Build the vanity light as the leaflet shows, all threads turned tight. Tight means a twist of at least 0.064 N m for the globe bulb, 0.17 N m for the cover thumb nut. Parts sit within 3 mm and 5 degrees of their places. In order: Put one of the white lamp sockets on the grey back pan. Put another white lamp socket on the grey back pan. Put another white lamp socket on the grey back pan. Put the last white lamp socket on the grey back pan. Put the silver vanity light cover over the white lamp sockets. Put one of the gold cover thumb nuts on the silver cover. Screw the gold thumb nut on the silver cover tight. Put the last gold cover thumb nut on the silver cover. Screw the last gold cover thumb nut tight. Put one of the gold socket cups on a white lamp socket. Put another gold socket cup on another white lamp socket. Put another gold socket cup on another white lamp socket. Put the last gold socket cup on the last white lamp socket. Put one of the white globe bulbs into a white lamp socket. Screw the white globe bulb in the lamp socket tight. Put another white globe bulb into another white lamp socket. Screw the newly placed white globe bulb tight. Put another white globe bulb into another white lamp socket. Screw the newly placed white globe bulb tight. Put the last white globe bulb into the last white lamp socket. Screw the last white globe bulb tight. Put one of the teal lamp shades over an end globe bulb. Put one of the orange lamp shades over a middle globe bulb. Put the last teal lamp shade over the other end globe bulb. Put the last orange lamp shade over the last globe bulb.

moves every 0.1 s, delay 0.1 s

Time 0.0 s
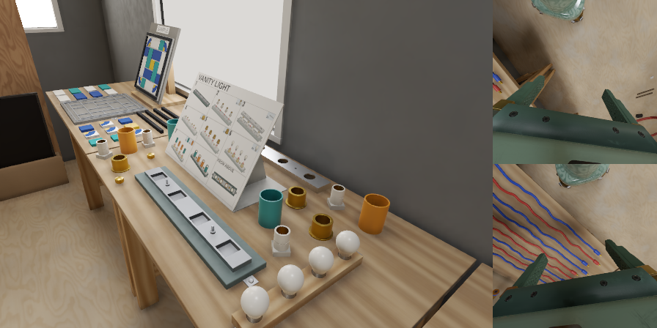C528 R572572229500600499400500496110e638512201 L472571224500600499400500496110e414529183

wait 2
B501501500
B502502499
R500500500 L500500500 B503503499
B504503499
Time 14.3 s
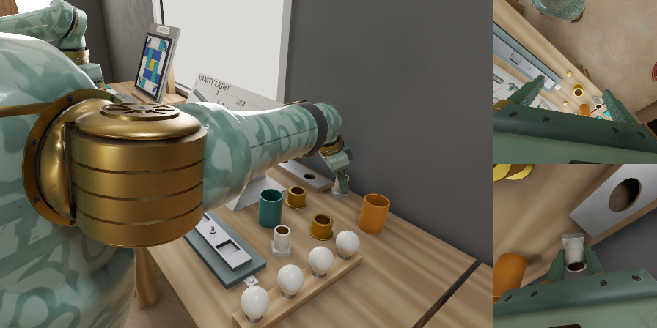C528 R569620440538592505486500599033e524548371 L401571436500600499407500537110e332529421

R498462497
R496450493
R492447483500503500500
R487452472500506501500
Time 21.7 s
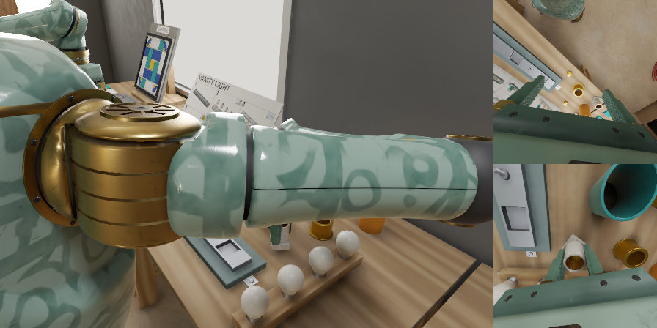C528 R519612381500600500557500582033e558540321 L401571436500600499407500537110e332529421

R453479491499471500500
R452488490499469500500
R457494491499471500500
R470501494500481501500
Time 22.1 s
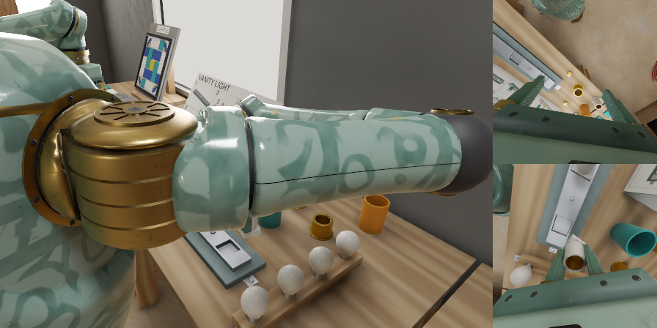C528 R501603377501600500520499598033e556536330 L401571436500600499407500537110e332529421

R484506496500492501500
R494506498
R498502499
hold
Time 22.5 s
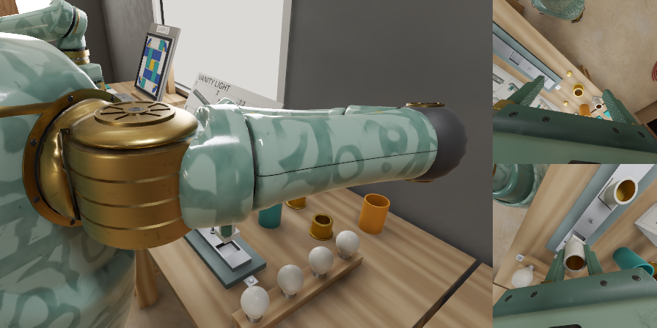C528 R493604375500600500503500600033e553537337 L401571436500600499407500537110e332529421

hold
R501509500
R501518500500501500500
R501519500
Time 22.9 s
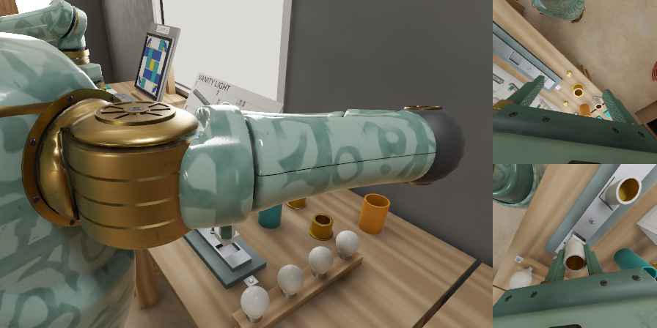C528 R493607375500600500503500600033e553538337 L401571436500600499407500537110e332529421

R501516500
R500514500
R500511499
R500507500
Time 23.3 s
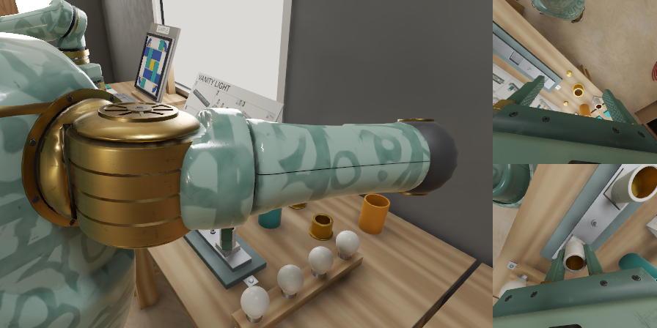C528 R493614375500600500504500600033e553542337 L401571436500600499407500537110e332529421

R500502500
hold
hold
R500501500500500500515 L496505509500500500460
L492512520500500500460
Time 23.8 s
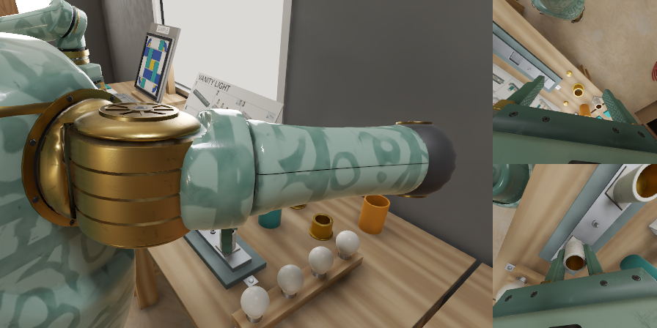C528 R493615375500600500503500600033e553543337 L401571436500600499407500537110e332529421

R500500500 L487520533500500500464
R500497499 L482527543
R500488499e500491501 L479531550
R500476500e502484500 L478532553
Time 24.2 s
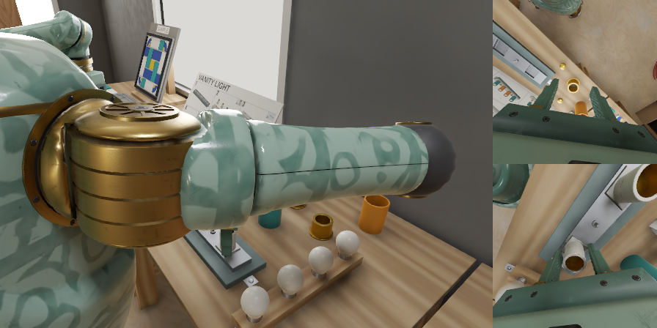C528 R493615375500600500503500600048e553543337 L396579449500600499407500537060e331535421

R501460499 L479532553502501500500
R502446497 L479532552
R505440493500500500500 L480531549
R508438489 L482530544
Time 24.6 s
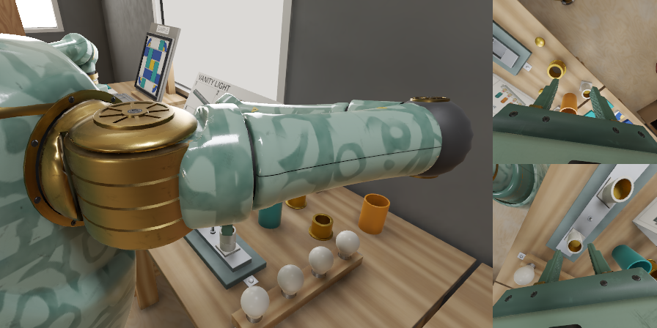C528 R494599374500600500504500600048e554534335 L386594472500600499407500538060e335544422

R512438485 L487525531
R516439482 L493518517
R518444480 L498509507
R518451479
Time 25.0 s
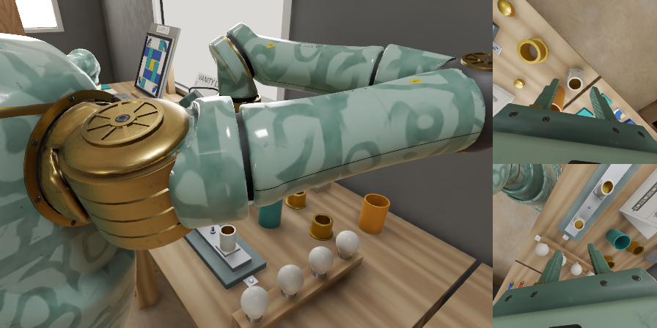C528 R499572369500600501504499600048e556521324 L380605486500600499407500538060e343549424

R514464483
R509476489
R504488495
hold
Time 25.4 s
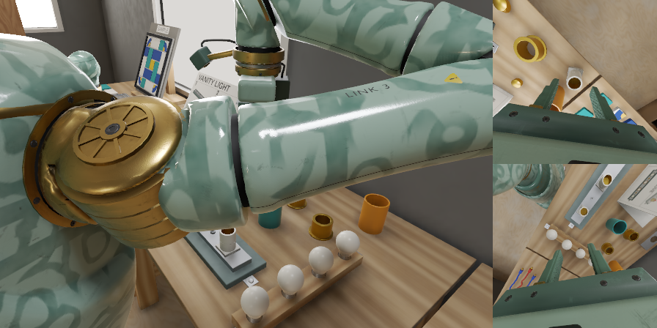C528 R505556362500600500504500600048e557516313 L380606486500600500407500538060e343550424

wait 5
L500499499
hold
hold
L500507501
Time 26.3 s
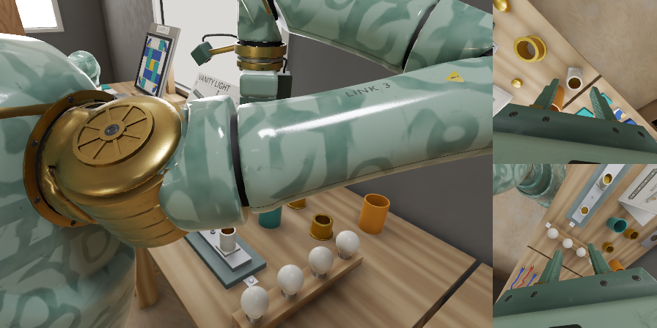C528 R506555362500600500504500600048e557516313 L381605486500600500407500538060e343550424

L500516502
L500524501
L500527501
L500524500
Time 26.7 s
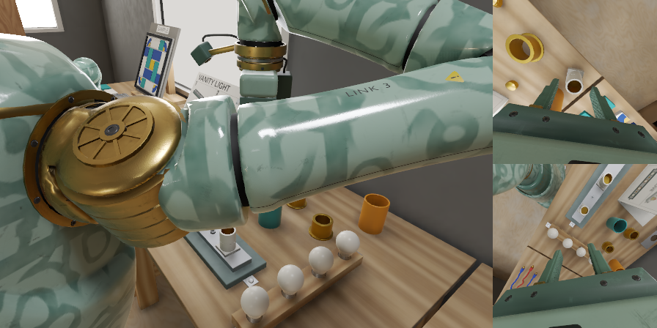C528 R506555362500600500504500600048e557516313 L380612487500600500407500538060e344552424

L500516500500500499460
L500508500500500500460
L500502500500500500460
L500501499500500500490
